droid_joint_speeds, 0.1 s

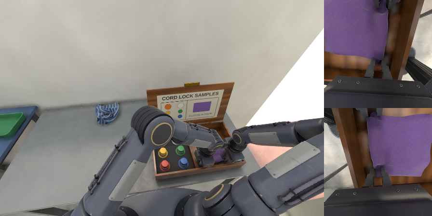R joints 60 25 25 125 -58 31 -78, 293 -395 834, 0 0 -100, 100 0 0, 18. L joints -54 74 11 77 -28 50 -9, 293 -254 834, 0 0 -100, -100 0 0, 18. Torso joints 528. Base. Head -8 47. Camera 52 -14 1544, 67 -9 -73, -14 -99 0

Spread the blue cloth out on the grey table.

[0.33, -0.67, 0.52, 0.00, 1.04, 0.44, -0.88, 0.84, -0.01, -0.39, 0.12, 0.00, 0.11, 0.41, -0.07, 0.84, -0.001, 0.000, 0.000, 0.00, 0.00, 0.00]
